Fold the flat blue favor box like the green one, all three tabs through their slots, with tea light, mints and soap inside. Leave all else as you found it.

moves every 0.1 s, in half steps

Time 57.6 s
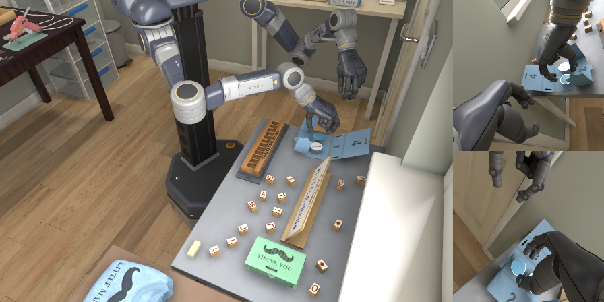C543 R567677466500600500599500489040t516520625i524574625m506574625r490541558l478540553e467629443 L592665494501600491484509598034t515478624i524429626m506429625r490459565l479461559e570669576

R467422469500502500500t500505499i500498500r500499507l501499506e472464483
R440446442500506500500t500502500i500498500r500500505l500500504e437482476
R417470420500508500500t500504500i500498500m500499500e411492475
R404490409502510500500t500499500i500499500r500500501e397504480
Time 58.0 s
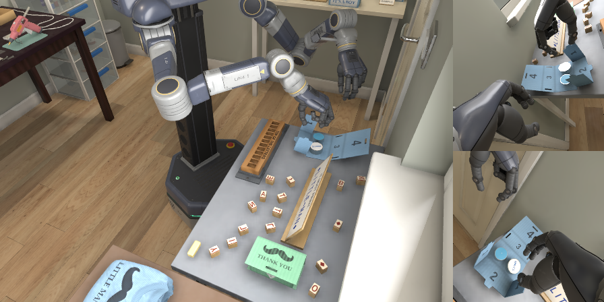C543 R556664454500600499599500485034t515523624i524571625m506572625r490540566l479539559e455624438 L592665494501600491484509598034t515478624i524429626m506429625r490459565l479461559e570669576

R402500405500510500500e398516490
R402500405500510500500e401512498
R404500405500510500500e410512505
R404500405500510502500e417512510
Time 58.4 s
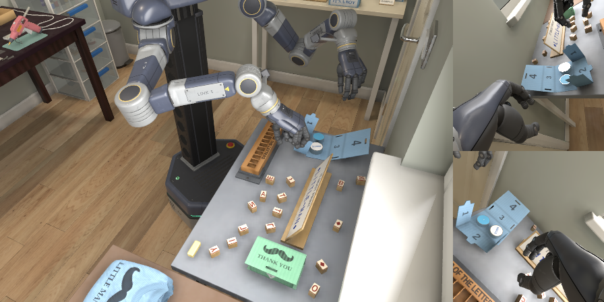C543 R537665435501600500598499478034t515522624i524571625m506571625r490540566l479539559e432626437 L592665494501600491484509598034t515478624i524429626m506429625r490459565l479461559e570669576

R402500405500510502500e425506514
R404498407500510500500e431506517
R404498407500510500500e440512520
R404500405500510500500e450508519
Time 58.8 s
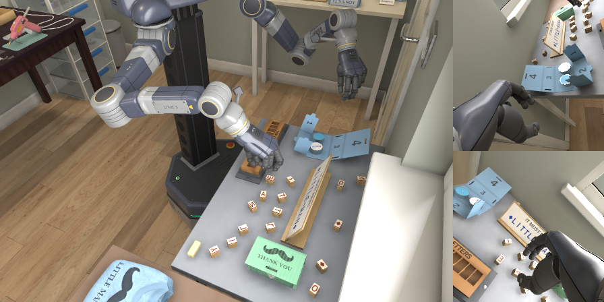C543 R513664411501600500595499470034t515522624i524571625m506571625r490540566l479539559e415629441 L592664494501600491484509598034t515478624i524429626m506429625r490459565l479461559e570669576

R404500405500510502500e461504516
R404498407500510502500e471502513
R404498407500510500500e479502510
R404500407498510500500e486496505
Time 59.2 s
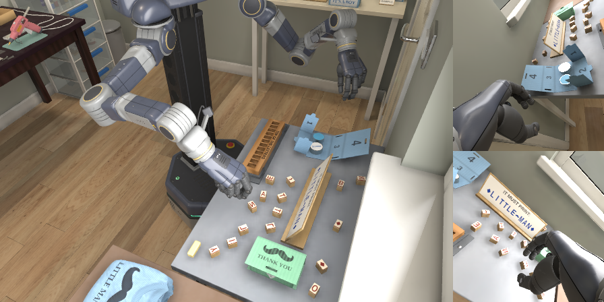C543 R495665392500600501593500464034t515522624i524571625m506571625r490540566l479539559e408629444 L591665494501600491484509598034t515478624i524429626m506429625r490459565l479461559e570669576

R407508411498510500500e496496500
R413518416498510500500e506498495
R433544436
R456564458
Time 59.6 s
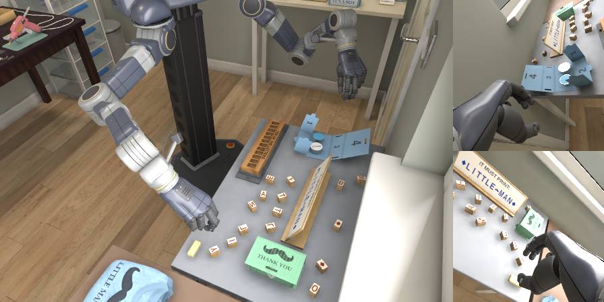C543 R474670371501600500590499457034t515522624i524571625m506571625r490540566l479539559e408630444 L591665494501600491484509598034t515478624i524429626m506429625r490459565l479461559e570669576

R473568477500500502500
R483556488
R493530495
hold
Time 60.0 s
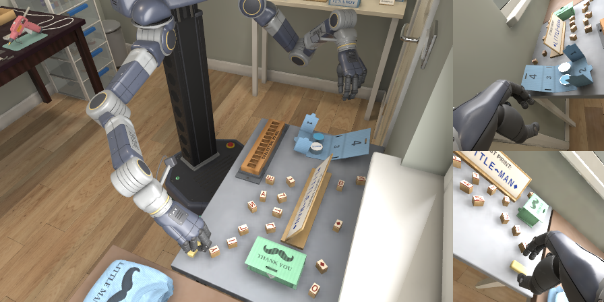C543 R469682367500600501590500457034t515522624i524571625m506571625r490540566l479539559e411635444 L591665493501600491484509598034t515478624i524429626m506429625r490459565l479461559e570669576

hold
hold
R498498502
hold
R500506502
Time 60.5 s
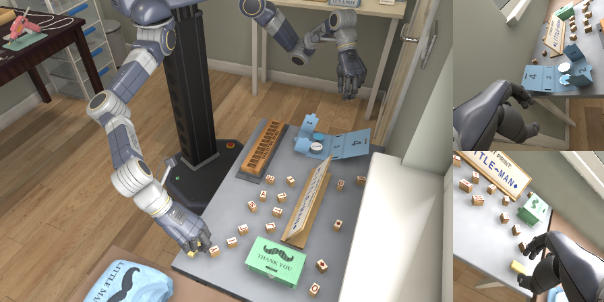C543 R469682367500600500590500457034t515522624i524571625m506571625r490540566l479539559e411635444 L591665494501600491484509598034t515478624i524429626m506429625r490459565l479461559e570669576

R500518502
R500528502
R500530502
R500522502
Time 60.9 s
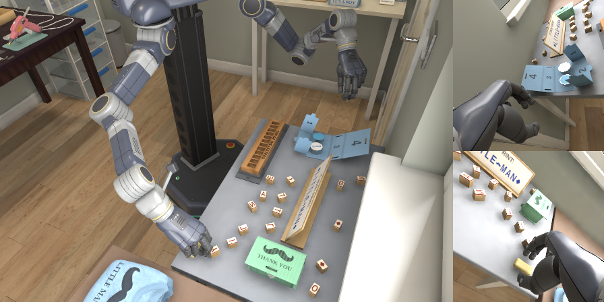C543 R469688367500600500590500457034t515522624i524571625m506571625r490540566l479539559e412638445 L591665494501600491484509598034t515478624i524429626m506429625r490459565l479461559e570669576

hold
hold
Rt500504500i500496500m500496500
Rt500511500i500488500m500489500
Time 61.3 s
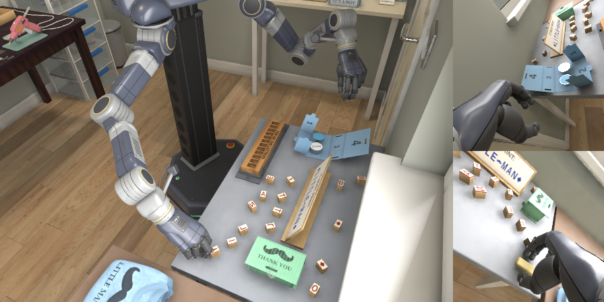C543 R469689367500600500590500457033t515523624i524570625m506571625r490540566l479539559e412639445 L591665494501600491484509598034t515478624i524429626m506429625r490459565l479461559e570669576

Rt500511500i500488500m500488500
Rt500510500i500494500m500493500
Rt500498500m500495500
Rt500503499i499497499m500499499r500500499
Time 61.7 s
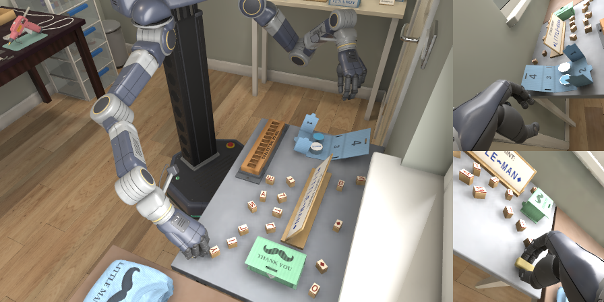C543 R469689367500600500590500457016t515530625i524561626m506560626r490540566l479539559e412639445 L591665494501600491484509598034t515478624i524429626m506429625r490459565l479461559e570669576

Rt501507497i499494498m500497498r500500497l501501498
Rt501509497i499496498
Rt501509498i499495499m500496499r500500497l501500497
Rr500500497l500500498
